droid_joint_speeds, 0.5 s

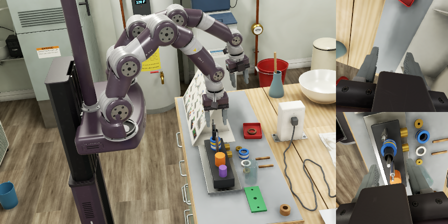R joints -16 21 25 99 0 34 -74, 428 -82 205, 1 1 -100, 100 -1 1, 55. L joints 3 38 30 56 0 49 -84, 589 217 203, 12 0 -99, -98 -17 -12, 51. Torso joints 876. Base. Camera 221 -1419 1131, 1 84 -54, 99 -7 -9

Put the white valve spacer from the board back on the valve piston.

[0.30, 0.59, -0.20, -0.67, 0.00, 0.28, -0.30, 0.42, 0.00, -0.01, 0.01, 0.01, 0.00, -0.01, 0.00, 0.46, 0.000, 0.000, 0.000, 0.000]
